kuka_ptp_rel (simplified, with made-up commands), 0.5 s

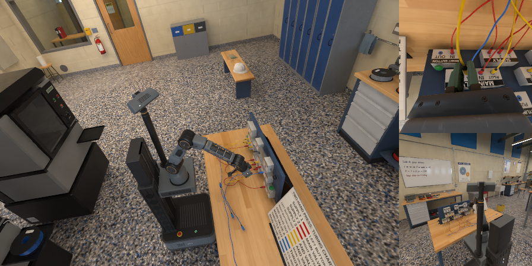R joints 23 24 97 22 43 -52, 561 -164 194, 39 11 -92, -26 97 0, 12. Torso joints 470. Base. Camera 323 -980 1327, -3 76 -65, 98 -9 -15

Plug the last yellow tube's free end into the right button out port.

PTP_REL {A1 4.68, A2 13.88, A3 -14.22, A4 -3.43, A5 -1.81, A6 10.48}
GRIP(0.3)
